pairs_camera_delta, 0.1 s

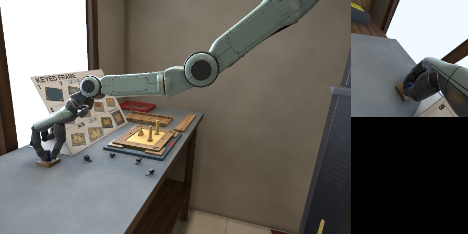R -410 120 751, -15 95 26, -97 -10 -21, 5, tips 20 43 149, 31 66 150, 8 69 150, -14 52 68. Base. Camera 374, 7 -96 -28

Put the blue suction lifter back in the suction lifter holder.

position x=-1 y=-1 z=+0 rotation rx=+0.0 ry=-0.1 rz=+0.1 grip=+1 thumb thumb_x=+0 thumb_y=-1 thumb_z=+0 index index_x=-1 index_y=+1 index_z=+0 middle middle_x=+0 middle_y=+1 middle_z=+0 ring ring_x=+0 ring_y=+0 ring_z=+0 | base forward=+0 left=+0 turn_left=+0.0
